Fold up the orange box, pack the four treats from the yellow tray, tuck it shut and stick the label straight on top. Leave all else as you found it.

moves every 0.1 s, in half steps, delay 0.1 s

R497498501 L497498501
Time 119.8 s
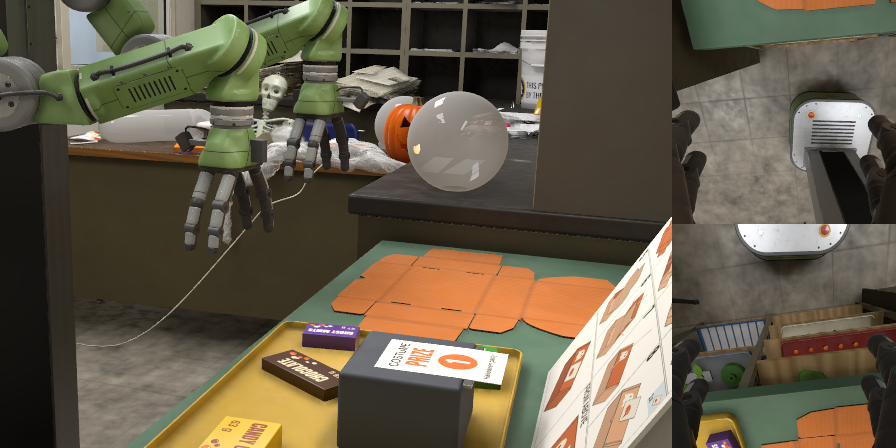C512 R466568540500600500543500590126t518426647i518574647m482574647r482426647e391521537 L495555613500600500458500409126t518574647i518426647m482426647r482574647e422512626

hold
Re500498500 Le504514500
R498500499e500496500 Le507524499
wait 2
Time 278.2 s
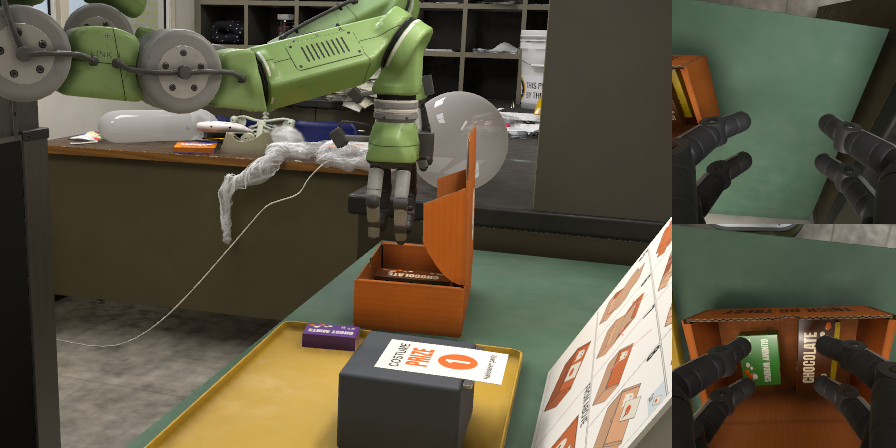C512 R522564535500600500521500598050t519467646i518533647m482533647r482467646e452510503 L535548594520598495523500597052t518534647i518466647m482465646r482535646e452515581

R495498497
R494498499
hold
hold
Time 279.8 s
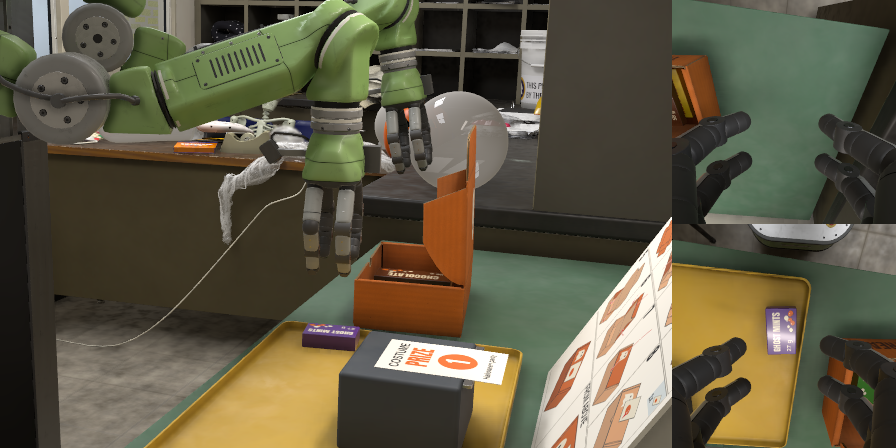C512 R502564494501600501516499599057t519463646i518536647m482536647r482463646e427518484 L535548594520598495523500597052t518534647i518466647m482465646r482535646e452515581

hold
hold
hold
R498498499
R500500500
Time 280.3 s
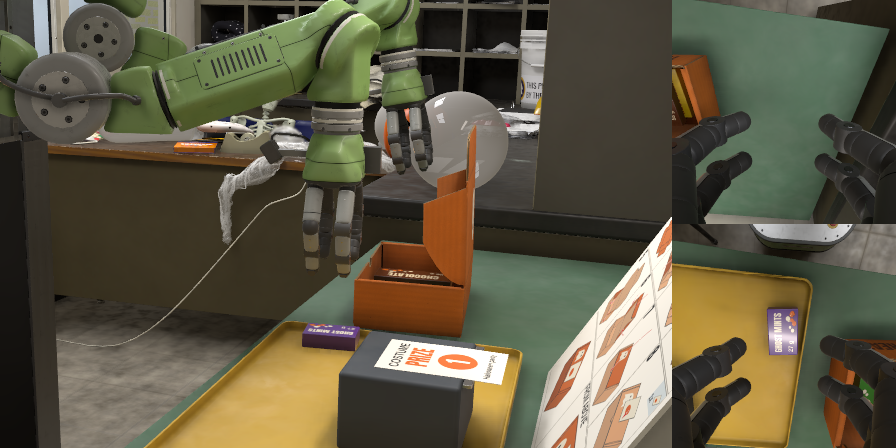C512 R502564494500600500516500599057t519463646i518536647m482536647r482463646e427518484 L535548594520598495523500597052t518534647i518466647m482465646r482535646e452515581

hold
hold
hold
R495534496
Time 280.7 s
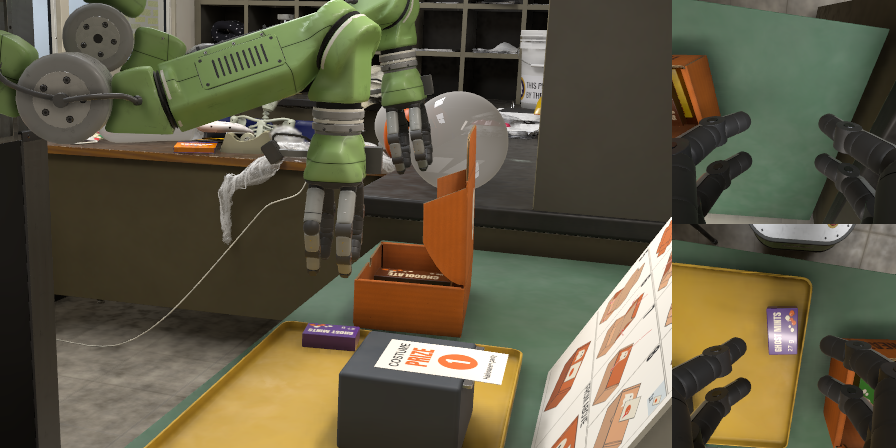C512 R502564494500600500516500599057t519463646i518536647m482536647r482463646e427518484 L535548594520598495523500597052t518534647i518466647m482465646r482535646e452515581

R495568493500502500500
R496572494
R497562496498502499500
R497552496
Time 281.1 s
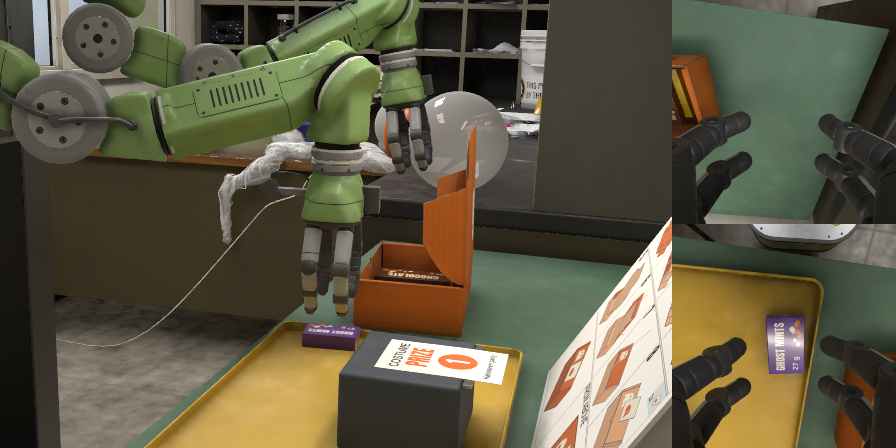C512 R502577493499600500517500598057t519463646i518536647m482536647r482463646e426523483 L535548594520598495522500597052t518534647i518466647m482465646r482535646e452515581

R497542496501502498500
R496524494501504498500
R495506491501506498500
R495500491501508498500
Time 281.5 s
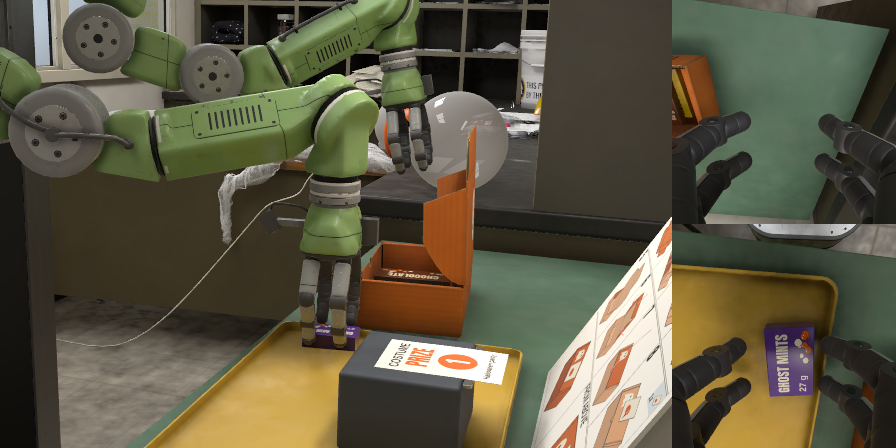C512 R501585492499600500520500598057t519463646i518536647m482536647r482463646e425526483 L535548594520598495523500597052t518534647i518466647m482465646r482535646e452515581

R496500489500510500500
R496502489500508500500
R495506491500506500500
R495508496
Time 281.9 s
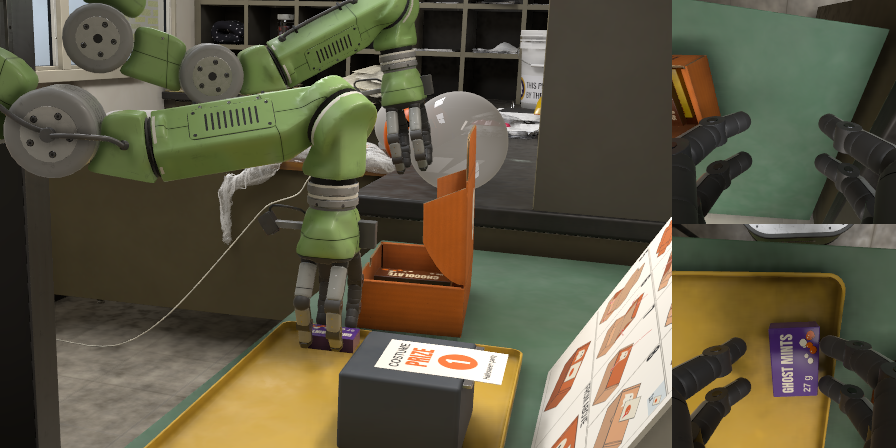C512 R501585490500600500526500597057t519463646i518536647m482537647r482463646e424527483 L535548594520598495523500597052t518534647i518466647m482465646r482535646e452515581

R498508499
R498504499
hold
hold
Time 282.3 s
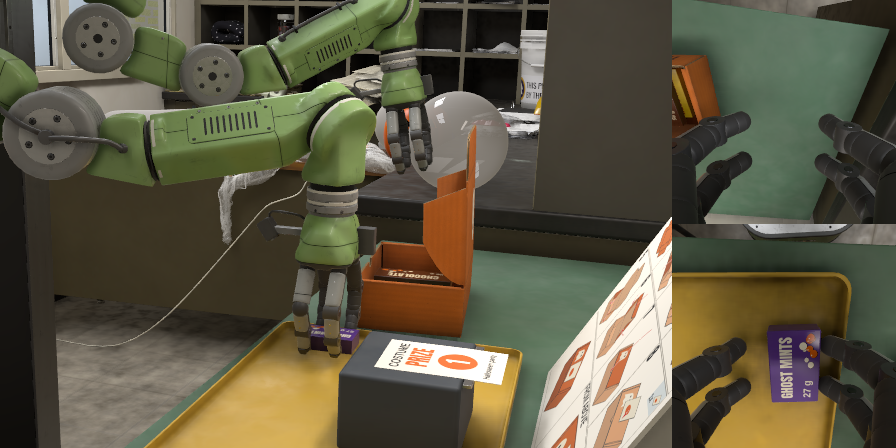C512 R501587490500600500527500596057t519463646i518536647m482536647r482463646e424527483 L535548594520598495523500597052t518534647i518466647m482465646r482535646e452515581

hold
Rt500505500i500495500m500495500r500505500
hold
Rt500505500i500495500m500495500
Rt500505500i500495500m500495500r500505500
Rt500505500i500495500m500495500
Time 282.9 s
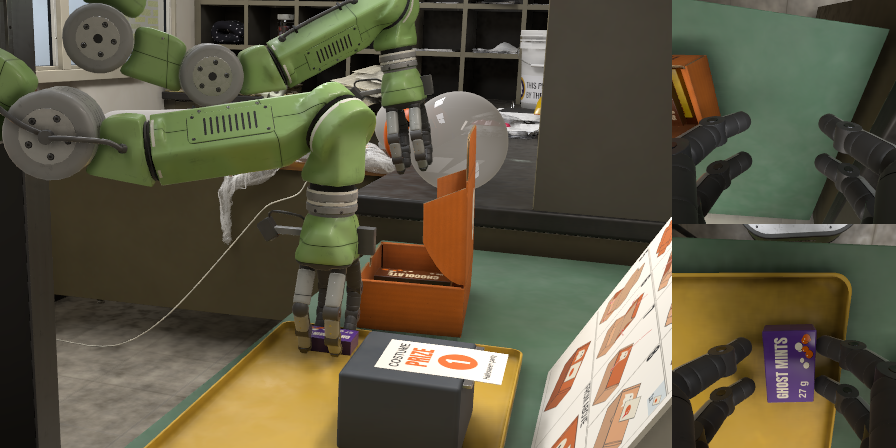C512 R501587490500600500527500596048t519468647i518532647m482532647r482468646e424527483 L535548594520598495522500597052t518534647i518466647m482465646r482535646e452515581

Rt500505500i500495500m500495500r500504500
Rt500505500i500495500m500495500r500504500
Rt500505500i500495500m500495500r500504500
Rt500499500i500499500m500499500r500504500
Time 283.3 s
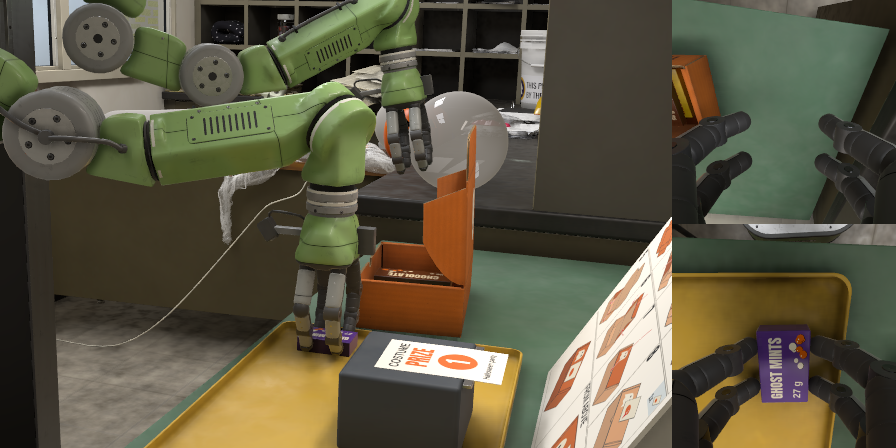C512 R501587490500600500527500596038t519473647i518527647m482527647r482472646e424527483 L535548594520598495522500597052t518534647i518466647m482465646r482535646e452515581

Rt500503499i500495499m500496499
Rt500508498i500489497m500489497r500509498
Rt500513496i500483494m500483494r500515495
Rt500513496i500482494m500482494r500517495
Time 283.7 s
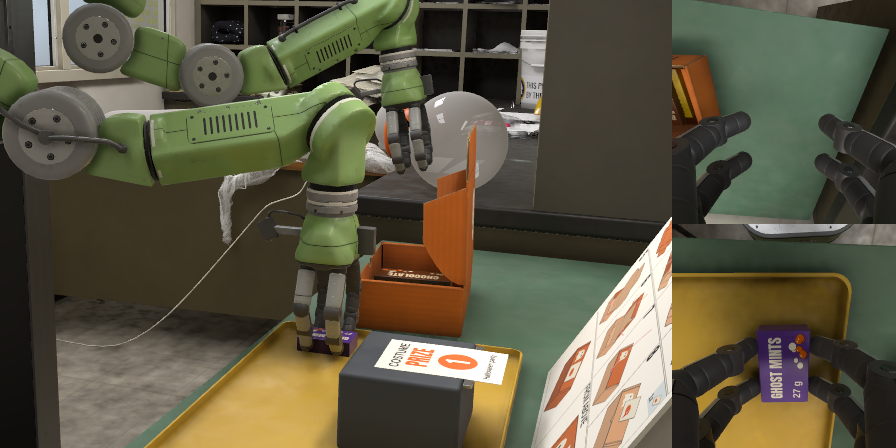C512 R501587490500600500527500596036t519474647i518526647m482526647r482473647e424527483 L535548594520598495523500597052t518534647i518466647m482465646r482535646e452515581

Rm500483495r500516495
hold
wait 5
R498488499
R498470499
